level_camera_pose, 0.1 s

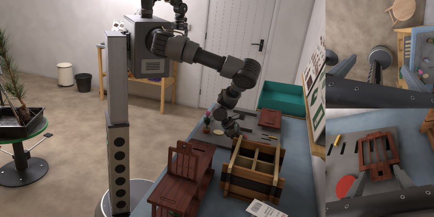R 450 697 1188, 68 71 -18, -25 0 -97, 66. L 120 308 1876, 0 100 0, 72 0 -70, 110. Base. Camera 732, 2 40 92, 100 -4 0
R612674547568571482475500403066 L530577719500600500572500430110 B500500500

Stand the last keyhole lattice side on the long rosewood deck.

R612674547568571482475500403026
